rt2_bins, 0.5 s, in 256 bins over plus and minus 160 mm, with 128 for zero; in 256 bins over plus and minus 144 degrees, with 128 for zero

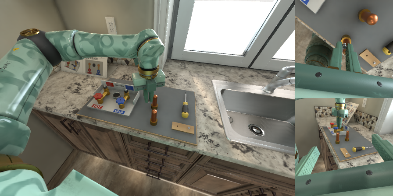R 340 -294 266, 30 95 -7, 91 -27 31, 110. L 449 151 148, 1 -1 -100, 60 -80 1, 9. Base. Camera 140 31 471, 67 27 -69, 38 -93 0

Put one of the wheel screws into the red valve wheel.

0 128 128 128 128 128 128 0 126 209 118 128 128 170 255 128 128 128
